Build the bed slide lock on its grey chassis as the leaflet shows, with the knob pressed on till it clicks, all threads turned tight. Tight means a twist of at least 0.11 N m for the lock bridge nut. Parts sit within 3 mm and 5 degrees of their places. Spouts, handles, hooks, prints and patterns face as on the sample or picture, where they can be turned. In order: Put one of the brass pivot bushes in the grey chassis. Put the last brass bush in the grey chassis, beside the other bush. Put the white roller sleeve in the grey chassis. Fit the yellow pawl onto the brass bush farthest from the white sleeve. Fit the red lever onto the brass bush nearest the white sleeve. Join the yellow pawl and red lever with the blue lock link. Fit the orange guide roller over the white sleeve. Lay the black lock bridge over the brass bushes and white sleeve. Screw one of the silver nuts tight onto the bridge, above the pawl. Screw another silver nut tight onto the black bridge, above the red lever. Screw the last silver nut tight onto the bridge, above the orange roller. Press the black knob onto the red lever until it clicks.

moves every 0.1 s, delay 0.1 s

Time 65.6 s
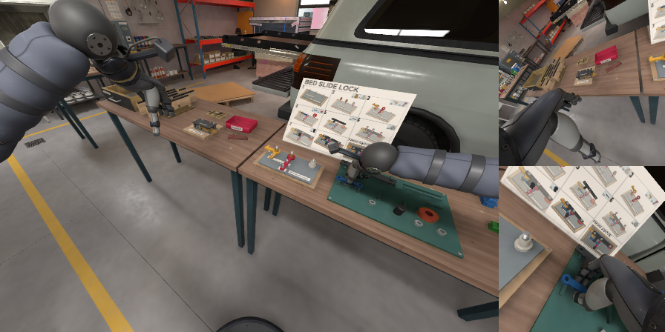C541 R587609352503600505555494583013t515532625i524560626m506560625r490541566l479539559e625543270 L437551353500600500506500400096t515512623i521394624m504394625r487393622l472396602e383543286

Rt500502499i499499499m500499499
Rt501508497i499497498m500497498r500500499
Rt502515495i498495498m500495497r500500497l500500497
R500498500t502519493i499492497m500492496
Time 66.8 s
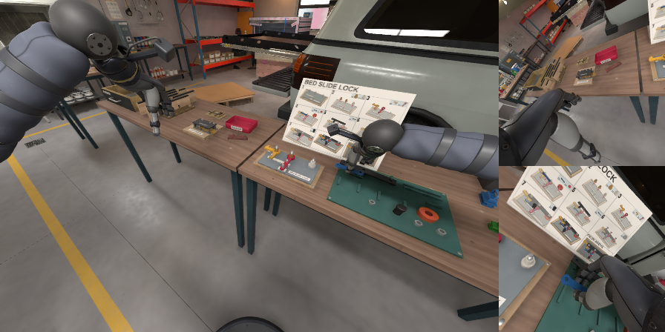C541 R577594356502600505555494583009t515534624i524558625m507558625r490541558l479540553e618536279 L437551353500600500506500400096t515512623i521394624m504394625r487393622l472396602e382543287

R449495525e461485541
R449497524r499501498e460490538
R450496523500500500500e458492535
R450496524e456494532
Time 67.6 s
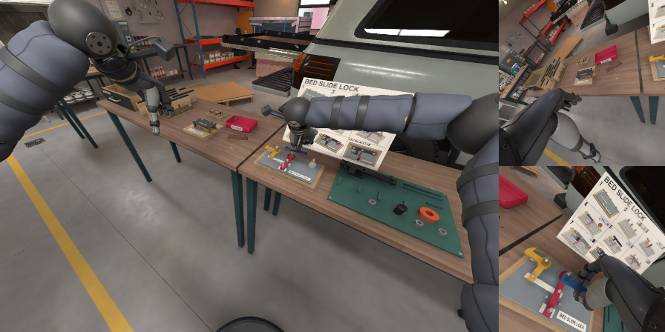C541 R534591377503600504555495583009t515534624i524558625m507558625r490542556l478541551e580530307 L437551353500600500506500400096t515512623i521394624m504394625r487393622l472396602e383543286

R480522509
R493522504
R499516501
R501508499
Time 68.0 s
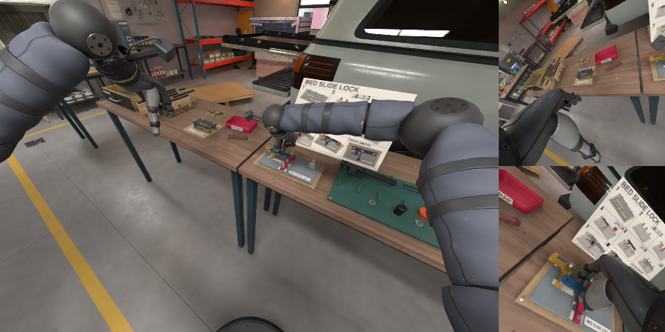C541 R526598381503600504555495583009t515534624i524558625m507558625r490542556l478541551e575534310 L437551353500600500506500400096t515512623i521394624m504394625r487393622l472396602e383543286

hold
hold
hold
hold
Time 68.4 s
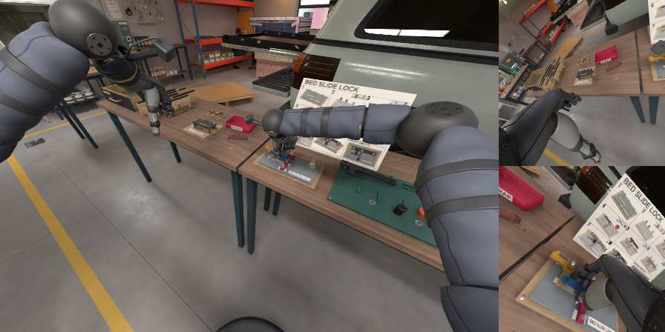C541 R526601381503600505555494583009t515534624i524558625m507558625r490542556l478541551e575536311 L437551353500600500506500400096t515512623i521394624m504394625r487393622l472396602e383543286

hold
R500500501501497501500
R500501502501496502500
R500502501500497501500
R500503500499499499500
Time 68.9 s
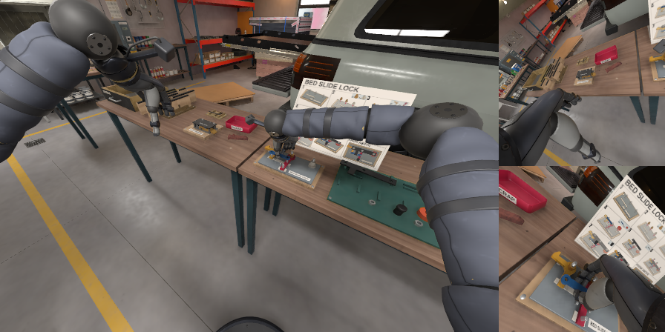C541 R526601382501600505552495585009t515534624i524558625m507558625r490542556l478541551e576536310 L437551353500600500506500400096t515512623i521394624m504394625r487393622l472396602e383543286

R500503500499500498500
R499502500499500497500
R500501500499500498500
hold
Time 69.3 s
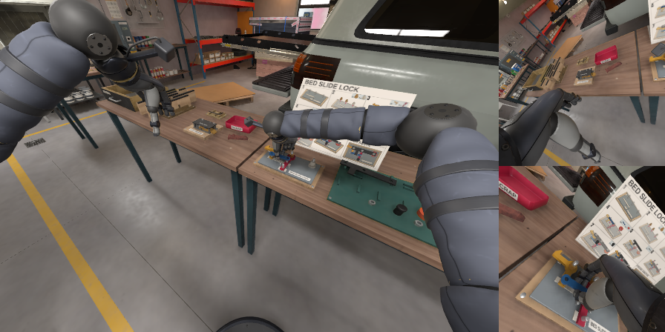C541 R526602381504600504552494585009t515534624i524558625m507558625r490542556l478541551e575536311 L437551353500600500506500400096t515512623i521394624m504394625r487393622l472396602e383543286

R502501500501500502500
R501502499502500504500
R501503499503500505500
R500504499503500504500
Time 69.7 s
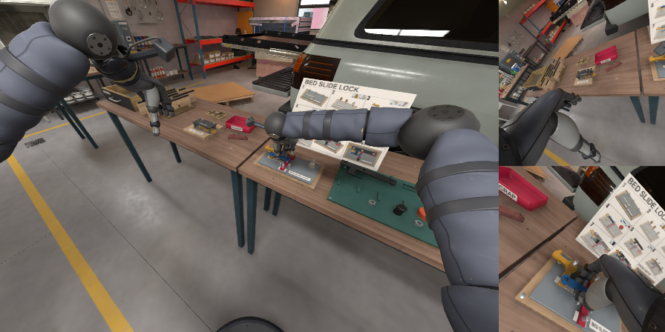C541 R527603381500600506552495585009t515534624i524558625m507558625r490542556l478541551e577537310 L437551353500600500506500400096t515512623i521394624m504394625r487393622l472396602e383543286

R501504499502500503500
R500504500e502499499
hold
hold
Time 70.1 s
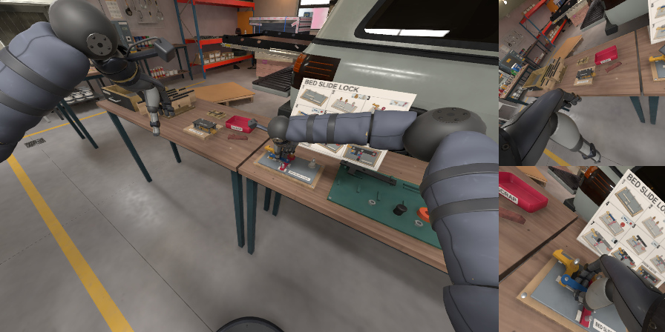C541 R527605381497600508552495585009t516534624i524558625m507558625r490542556l478541551e579537310 L437551353500600500506500400096t515512623i521394624m504394625r487393622l472396602e383543286

hold
Rt501508498i499496499m499496499
R500498500t501500500i500500501m500499500
R500490500t500498500i500501500m500501500
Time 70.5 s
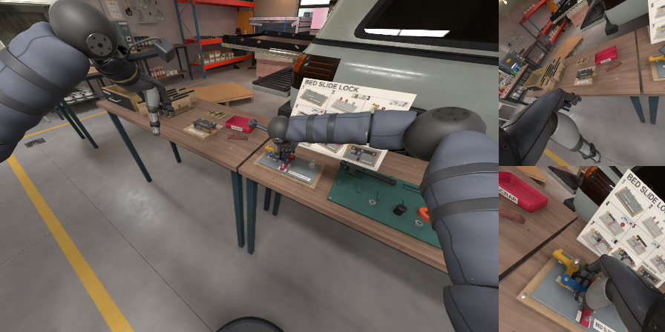C541 R527605381497600508552495585010t516534624i524559626m507559625r490542556l478541551e579537310 L437551353500600500506500400096t515512623i521394624m504394625r487393622l472396602e383543286

R500482499t500497500i500502500m500503500
R502475498t500497499i500504499m500504499
R506473496t500493500i500509500m500509500r500499502l500499502
R519477489t500485500i500516500m500516500r501497503l501497503
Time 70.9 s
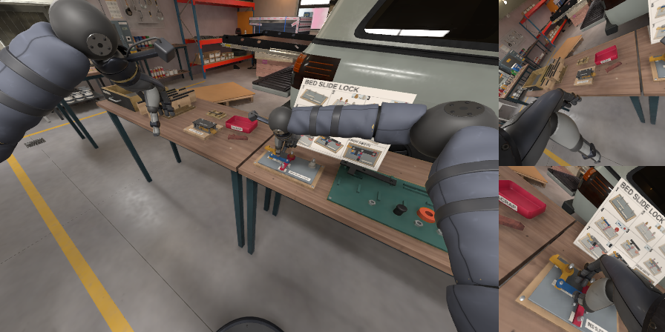C541 R527596381497600508552495585016t516530624i524562626m507562625r490542556l478541551e580535309 L437551353500600500506500400096t515512623i521394624m504394625r487393622l472396602e383543286

R533483481500499500500t499478501i500522500m500522501r500499506l501498505e535489480
R544491474499498500500t499479500i500522499m500522500e543492474
R548498471r500500503e546498470
R548502471499498500500i500507500m499507500r500500502l500500502e545504468
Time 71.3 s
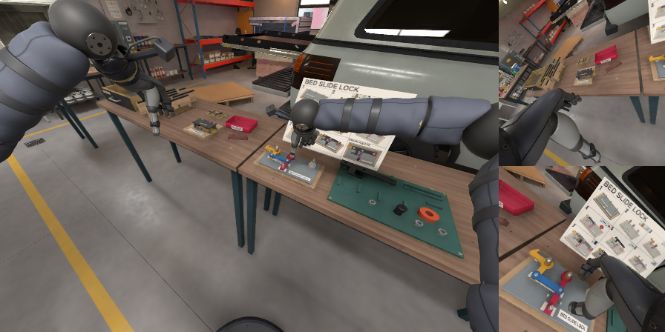C541 R545590371497600508551495586066t515507624i524588625m507588625r490540562l479539556e598530297 L437551353500600500506500400096t515512623i521394624m504394625r487393622l472396602e383543286

R547503471498498499500r500500502e544507465
R547502471498498499500r500500502l500500502e541509462
R548502471r500500502e539512459
R548502472498498500500r500500502l501500502e536515456
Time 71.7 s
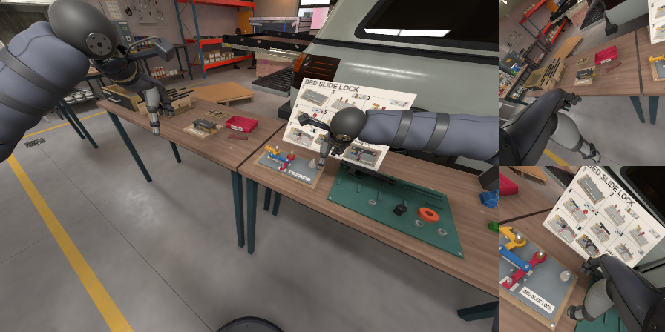C541 R565591358497600506548496587071t515504624i524590626m506590625r490540564l478539558e616534281 L437551353500600500506500400096t515512623i521394624m504394625r487393622l472396602e383543286

R548502471498498499500
R548502471498498499500
R548501472498498499500
R548502471498498499500
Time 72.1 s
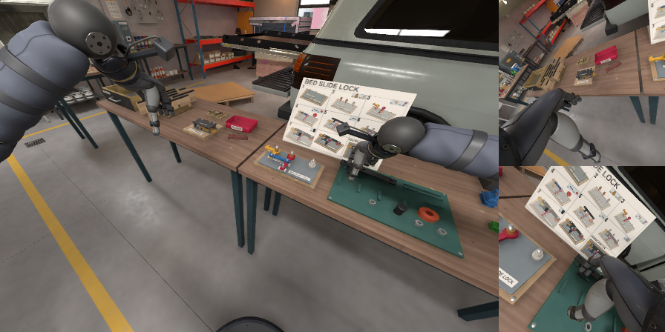C541 R586592346498600504545498589071t515504624i524590626m506590625r490540566l479539560e629544260 L437551353500600500506500400096t515512623i521394624m504394625r487393622l472396602e383543286

R548502471499498499500
R548502471499498499500
R548502471498498500500
R547502471498498500500
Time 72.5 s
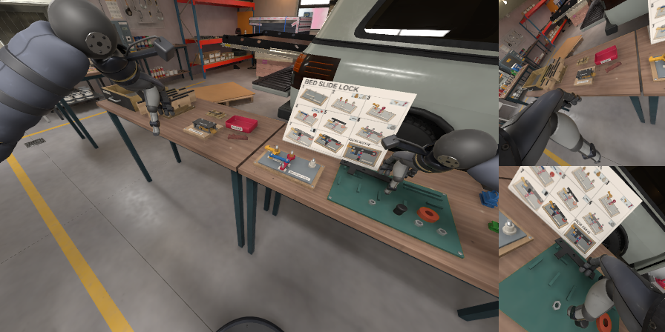C541 R607593333498600502542499591071t515504624i524590626m506590625r490540566l479539560e634558238 L437551353500600500506500400096t515512623i521394624m504394625r487393622l472396602e383543286

R547502472e497532461
R547504472499499499500
R544508474499498499500
R533516480
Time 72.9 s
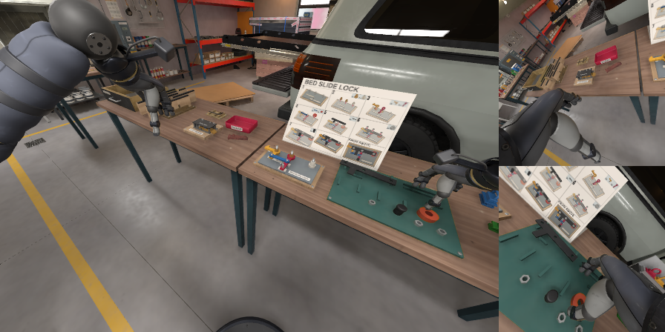C541 R625594322499600501541500591071t515504624i524590626m506590625r490540566l479539560e633568226 L437551353500600500506500400096t515512623i521394624m504394625r487393622l472396602e383543286

R518523489
R507522495
R502516499e498505496
R500508500
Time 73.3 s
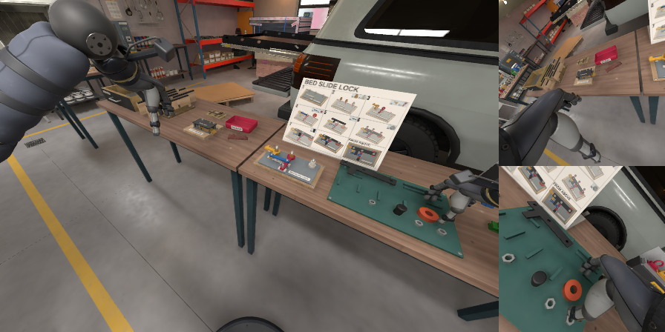C541 R632604317499600500540500592071t515504624i524590626m506590625r490540566l479539560e630573217 L437551353500600500506500400096t515512623i521394624m504394625r487393622l472396602e383543286

hold
hold
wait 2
R499504500t500506500i500496500m500495500
R499508501
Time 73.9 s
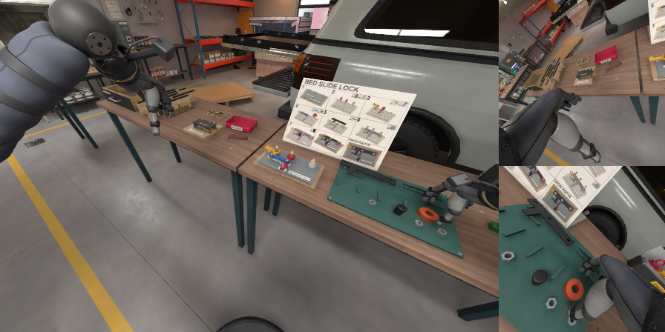C541 R632605318499600500540500592069t515505624i524589626m506589626r490540566l479539560e630574217 L437551353500600500506500400096t515512623i521394624m504394625r487393622l472396602e383543286

R500509500m500495500
R500508500t500505500i500496500m500495500
R500507500t500505500i500496500m500495500
R500505500i500496500m500495500
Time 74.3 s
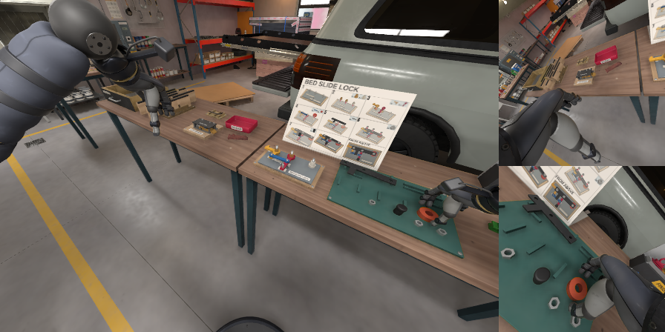C541 R632608318499600500540500592056t515512624i524584626m506582626r490540566l479539560e630574216 L437551353500600500506500400096t515512623i521394624m504394625r487393622l472396602e383543286

Rt500504500i500496500m500495500
Rt500504500i500495500m500495500
Rt500504500i500495500m500495500
Rt500504500i500495500m500495500
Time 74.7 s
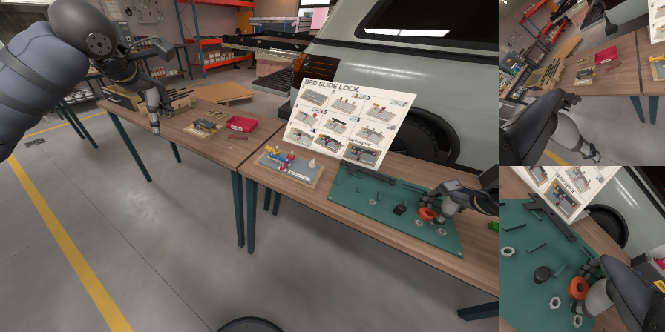C541 R632609318499600500540500592046t515517624i524578626m506576626r490540566l479539560e630574216 L437551353500600500506500400096t515512623i521394624m504394625r487393622l472396602e383543286

Rt500504500i500494500m500495500
Ri500494500m500495500
Rt500499500i500494500m500500499
Ri500497500
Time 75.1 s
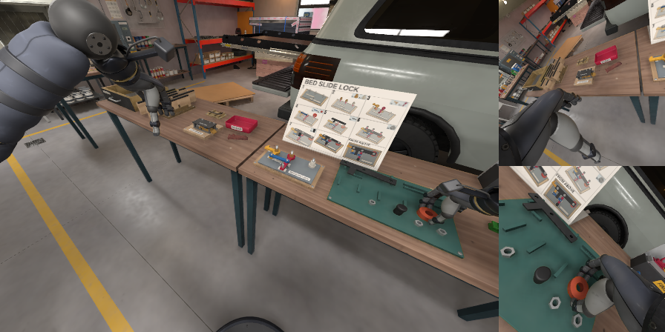C541 R632609318499600500540500592040t515517624i524573626m506573626r490540566l479539560e630574216 L437551353500600500506500400096t515512623i521394624m504394625r487393622l472396602e383543286

Rt501507499i499497499m500496499l500500499
Rt501515498i499495499m500493499r500500497l500500498
R500498500t502520496i499493498m500491498l501500497
R500495500t501513498i500495499m500494498r500500497
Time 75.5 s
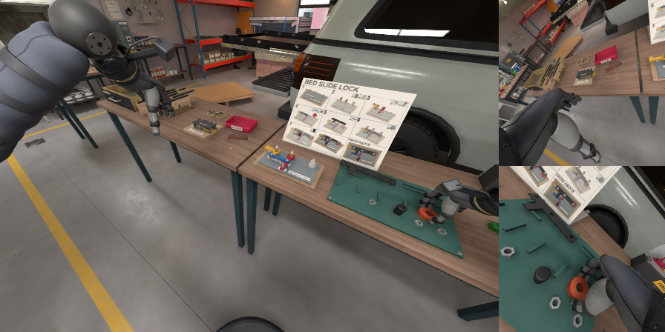C541 R632609318499600500540500592038t515519624i524572626m506572625r490540564l479539558e630574216 L437551353500600500506500400096t515512623i521394624m504394625r487393622l472396602e383543286

R500488500i499494499r500500497l501501497
R499480500r500500497
R495471503t500512498m500493498l500500498e503496510
R489467508t500513498r500500497l500500498e505492516
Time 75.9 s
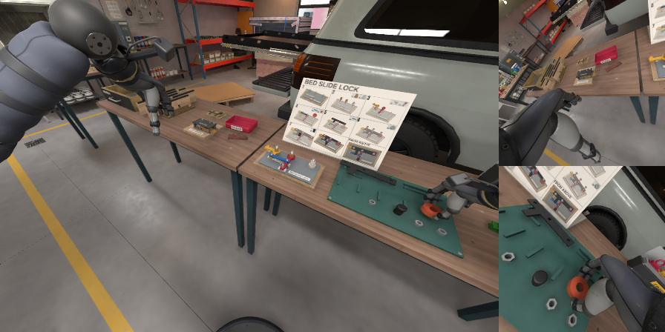C541 R631601318499600500540500592038t515519624i524572626m506572625r490540561l479540555e631572218 L437551353500600500506500400096t515512623i521394624m504394625r487393622l472396602e383543286

R477474518499501500500l500500498e507485527
R464485528r500501497l500501498
R458493532500502500500t500514497i500493498l500501498
R456497533
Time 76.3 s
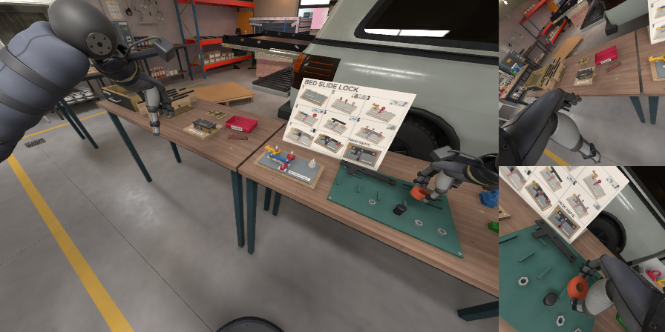C541 R620593327499600499541501591038t515519624i524572626m506572625r490541558l479540553e633566228 L437551353500600500506500400096t515512623i521394624m504394625r487393622l472396602e383543286

R456497533500501500500m500492498r500501499l500501499
R456497533500502500500t501515497i499493499l500501499
R456497533t501516497r499501499
R456497533501502500500r499501499
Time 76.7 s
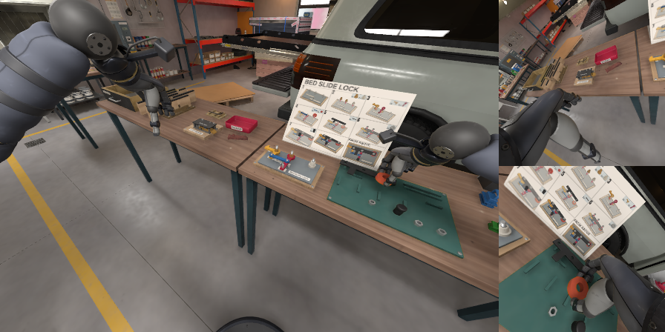C541 R599592343500600499544501590038t515519624i524572625m506572625r490542557l478541551e632548253 L437551353500600500506500400096t515512623i521394624m504394625r487393622l472396602e383543286

R456497532t501517497i499492499e480471549
R457497532500502500500i499492498m500491497r500501499e476473548
R457497533e472477547
R456497533500501500500e468480545
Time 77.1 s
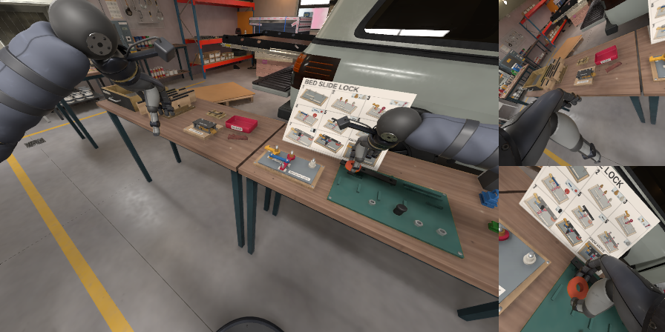C541 R582591355500600499546501589037t515519624i524572625m506572625r490543556l478541551e625539269 L437551353500600500506500400096t515512623i521394624m504394625r487393622l472396602e383543286

R457497533501501500500e466484542
R458498531501501500500e465488538
R465503525e469494531
R475508519e476499523
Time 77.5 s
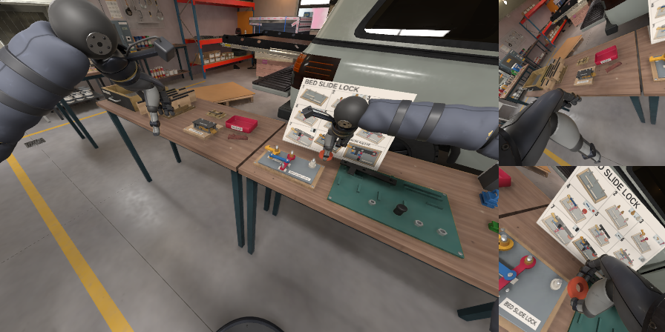C541 R564590369500600500547500588037t515519624i524572625m506572625r490543556l478541551e610532287 L437551353500600500506500400096t515512623i521394624m504394625r487393622l472396602e383543286

R487511510
R496512503
R500508500
hold
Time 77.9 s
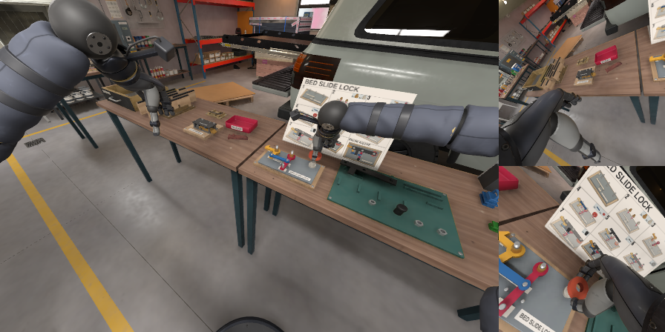C541 R559595373500600500547500588037t515519624i524572625m506572625r490543556l478541551e603533294 L437551353500600500506500400096t515512623i521394624m504394625r487393622l472396602e383543286

R500499500500501500500
R500499500
hold
hold
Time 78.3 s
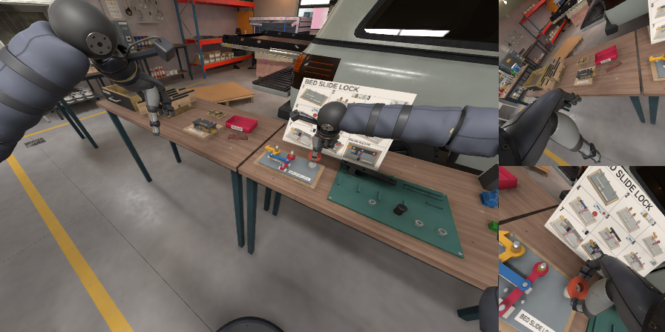C541 R559595373500600500548500588037t515519624i524572625m506572625r490543556l478541551e603533294 L437551353500600500506500400096t515512623i521394624m504394625r487393622l472396602e383543286

R500501499
R500503500501500499500
R501505500
R500507500
R500508499
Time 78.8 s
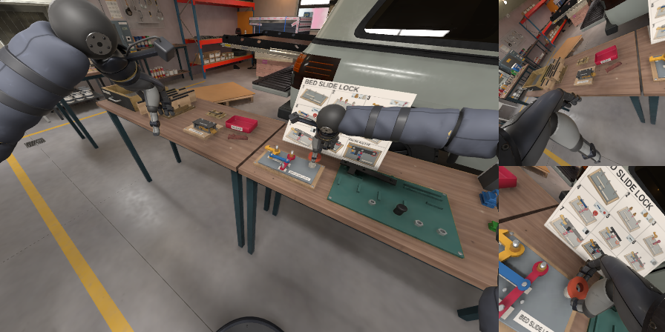C541 R559597373501600501548499588037t515519624i524572625m506572625r490543556l478541551e603534295 L437551353500600500506500400096t515512623i521394624m504394625r487393622l472396602e383543286

R500508499
R500506500
R500505500
R500505500t502517497
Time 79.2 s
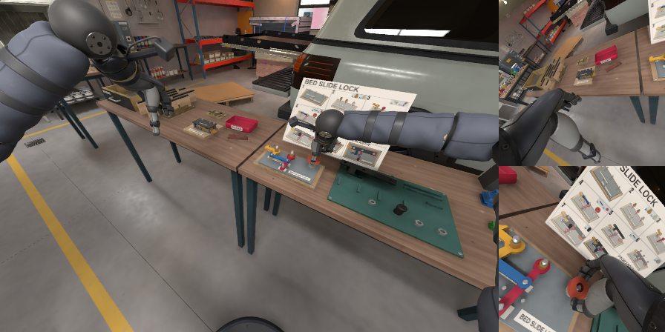C541 R559600373501600501548499588037t515519624i524572625m506572625r490543556l478541551e603535295 L437551353500600500506500400096t515512623i521394624m504394625r487393622l472396602e383543286

R500505500
hold
hold
hold
R500503500
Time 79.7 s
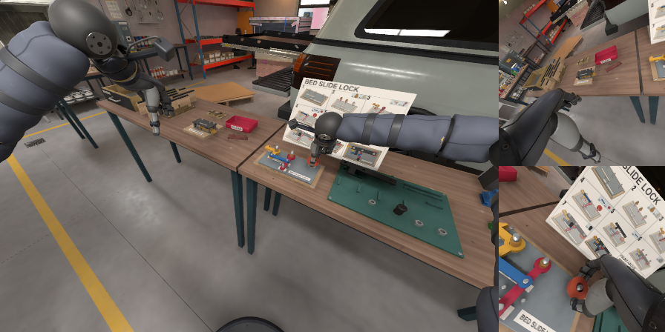C541 R559601373501600501548499588037t515519624i524572625m506572625r490543556l478541551e603536295 L437551353500600500506500400096t515512623i521394624m504394625r487393622l472396602e383543286

R500506500
R500507500
R500505500
hold
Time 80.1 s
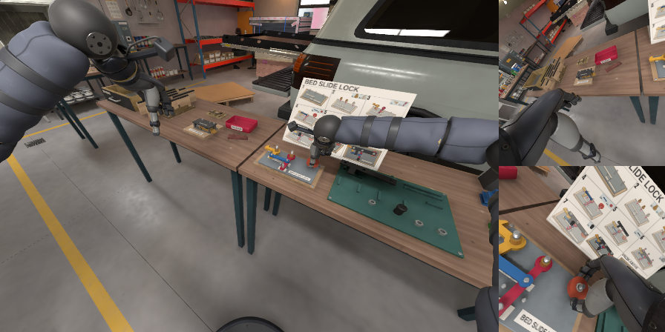C541 R559604373501600501548499588037t515519624i524572625m506572625r490543556l478541551e603537296 L437551353500600500506500400096t515512623i521394624m504394625r487393622l472396602e383543286

hold
R500499499t501513498i499494499m500493498
R500497499t500504500i500498500m500498500
R500490500t500499500i500501500m500501500
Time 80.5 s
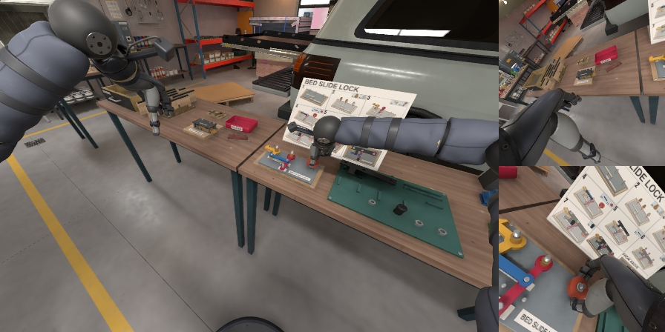C541 R559604373501600501548499588038t515518624i524572625m506572625r490543556l478541551e603537295 L437551353500600500506500400096t515512623i521394624m504394625r487393622l472396602e383543286

R500483500t500498500i500502500m500502500e500490497
R502477500t500497500i500504500m500503500
R507474499t500496500i500504500m500504500
R522479497500502500500t500494500i500507500m500508500r500499504l500500503
